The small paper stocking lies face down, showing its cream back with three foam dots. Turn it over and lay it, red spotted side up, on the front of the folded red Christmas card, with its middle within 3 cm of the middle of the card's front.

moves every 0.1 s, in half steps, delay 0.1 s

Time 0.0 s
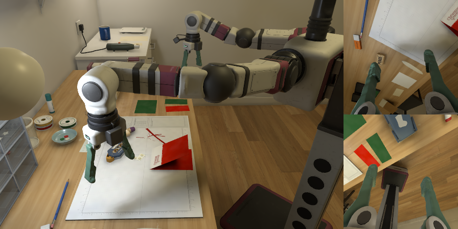C531 R522614546500600500569500572100e580577541 L462614373500600500569500572100e523562385

hold
R500496500 L500496500
R500488500e500488500 L500486500e500488500
R500476500e500476500 L500476500e500474500
R502464501e500464500 L502464501e500462500
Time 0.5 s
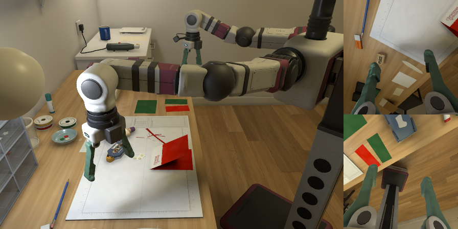C531 R522611546500600500569500572100e580574541 L461611373500600500569500572100e523559385

R503454499e500456500 L502454501e500458500
R501446498e500448500 L501446498e499454502
R500448500e500450500 L501448498e499454502
R500456500e500456500 L500456500e500458500
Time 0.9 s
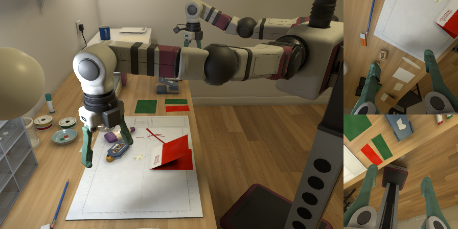C531 R523600546500600500569500572100e580563541 L462600373500600500569500572100e523549385

R500458500e500458500 L500458500e500458500
R500458500e500458500 L502458501e500456500
R502462501e500462500 L502460501e500460500
R502462501e500462500 L500462500e500464500
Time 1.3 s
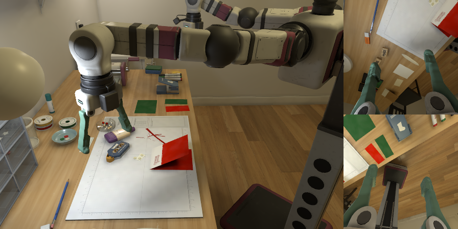C531 R523591546500600500569500572100e580554541 L462591373500600500569500572100e523540385

R500460500e500460500 L500460500e500462500
R500462500e500462500 L500462500e500462500
R500462500e500462500 L500462500e500460500
R500460500e500460500 L500458500e500458500
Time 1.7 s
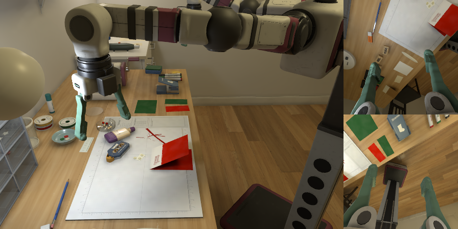C531 R522582546500600500569500572100e580545541 L461582373500600500569500572100e523531385

R500458500e500458500 L502456501e500456500
R502460501e500460500 L502460501e500460500
R502468501e500468500 L500470500e501464498
R500482500e500480500 L500482500e501474498
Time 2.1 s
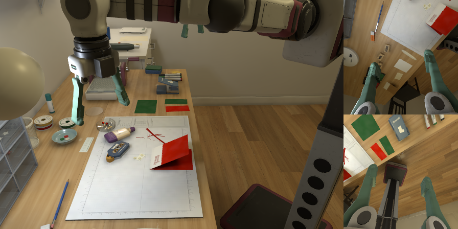C531 R523574546500600500569500572100e580537541 L462574373500600500569500572100e523522385

hold
hold
hold
hold
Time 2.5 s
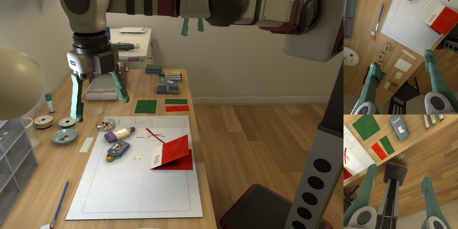C531 R522573546500600500569500572100e580536541 L461573373500600500569500572100e523521385

hold
L512528508496476492460
L522560517488452485460
L524576526484442484460
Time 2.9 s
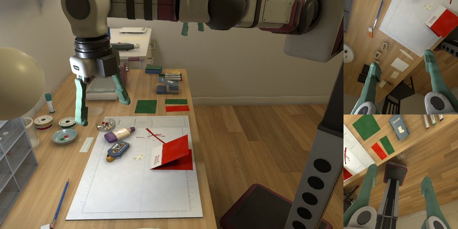C531 R523573546500600500569500572100e580536541 L464580375506600496555500584100e523526384

L522578532482436488500
L520576538478434493500
L518572541477432499460
L513570545478432507460
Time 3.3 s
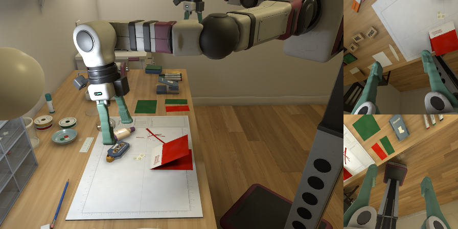C531 R522573546500600500569500572100e580536541 L468597383516598486508513599082e522541385

L508570549479434513460
L503568553482432517460
L499568555484432520460
L499568559487434523460
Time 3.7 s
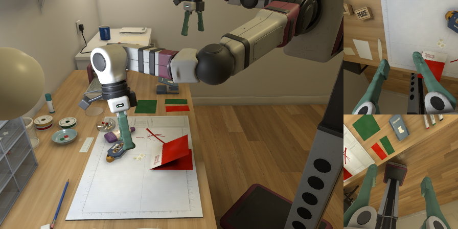C531 R522573546500600500569500572100e580536541 L469612394513597479457524587046e522557389

L495568564492434526460
L495568569495434528463
L496568570495436528500
L499566569498440525500
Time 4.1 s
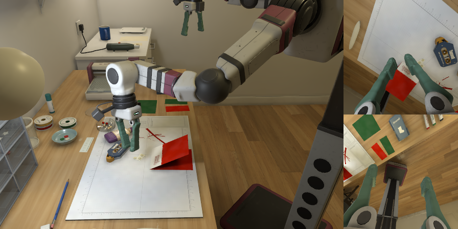C531 R522573546500600500569500572100e580536541 L468628409504598479417515553010e524574400

L500562568500446524500
L501552559501458520500
L506540545502468516500
L503520524502484508500
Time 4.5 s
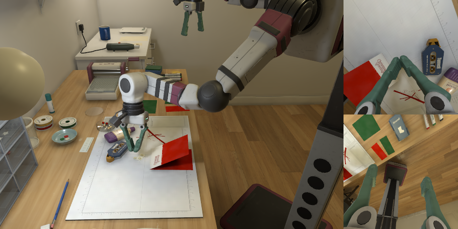C531 R522573546500600500569500572100e580536541 L469640422497598479402501522000e528585411

L503506507501496503500
hold
hold
hold
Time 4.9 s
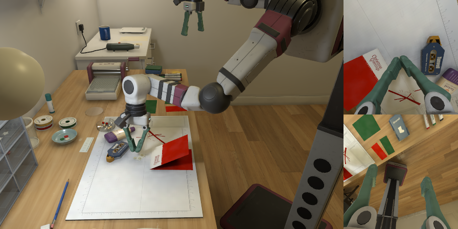C531 R522573546500600500569500572100e580536541 L469640423496598479402500520000e529586412

hold
L501516510518500495500
L502534518533500493500
L503536514529500496500
L502530508518500498500
